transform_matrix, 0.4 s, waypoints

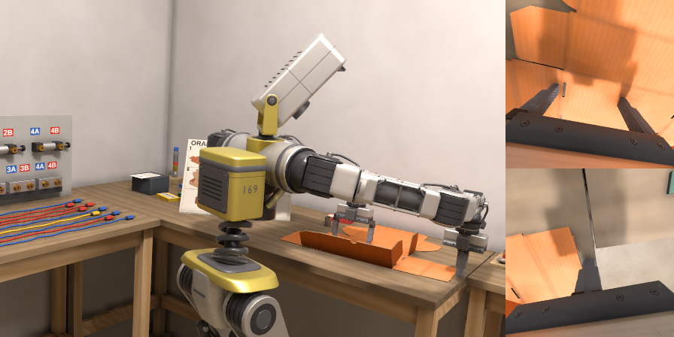R 524 -332 18, -1 2 -100, 33 -94 -2, 0. L 443 17 16, -9 -3 -100, 34 -94 0, 108. Base. Camera -888 -1147 538, 60 78 -17, 80 -60 7
right matrix: 0.942 0.335 -0.007 0.524 0.335 -0.942 0.019 -0.332 0.000 -0.020 -1.000 0.018; gripper: 0.000
left matrix: 0.936 0.341 -0.087 0.443 0.339 -0.940 -0.033 0.017 -0.093 0.001 -0.996 0.016; gripper: 0.108
base: 0.000 0.000 0.000

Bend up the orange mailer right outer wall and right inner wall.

right matrix: 0.942 0.335 -0.005 0.520 0.335 -0.942 0.014 -0.319 0.000 -0.015 -1.000 0.014
left matrix: 0.938 0.333 -0.098 0.442 0.331 -0.943 -0.035 0.017 -0.104 0.001 -0.995 0.005
